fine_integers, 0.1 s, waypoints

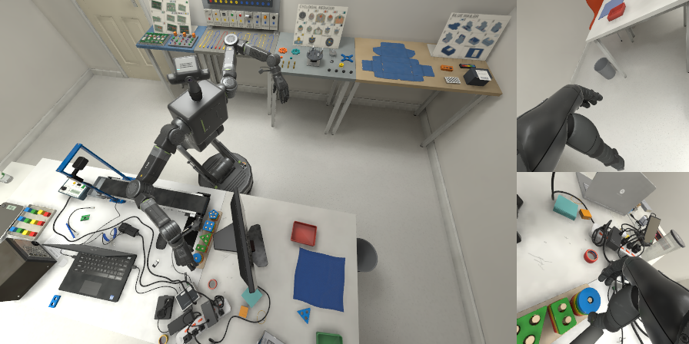R 489 -610 104, 0 -1 -100, 87 -50 1, 55, tips 14 12 124, 24 81 125, 7 82 125, -10 41 59, -22 40 54. L 246 472 211, 0 0 -100, -91 42 0, 96, tips 15 12 123, 21 -106 124, 4 -106 125, -13 -107 122, -28 -104 102. Base. Camera 826 -457 1163, -31 35 -88, 79 61 -3
48877,-60976,10448,27113,15716,-12,5483,1449,1175,12437,2384,8121,12534,669,8194,12540,-988,4137,5943,-2191,4002,5394,24602,47160,21082,-16866,26454,-38,9600,1505,1202,12308,2109,-10568,12423,399,-10621,12529,-1253,-10689,12155,-2814,-10438,10222,0,0,0

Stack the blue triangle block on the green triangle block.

48851,-60985,12808,27163,15791,24,5465,1453,1148,12436,2383,8188,12534,664,8245,12540,-987,4110,6332,-2172,3944,5801,24595,47141,21093,-16882,26449,-10,9600,1505,1200,12308,2109,-10566,12423,399,-10620,12530,-1253,-10689,12154,-2814,-10438,10222,-8,-25,-2
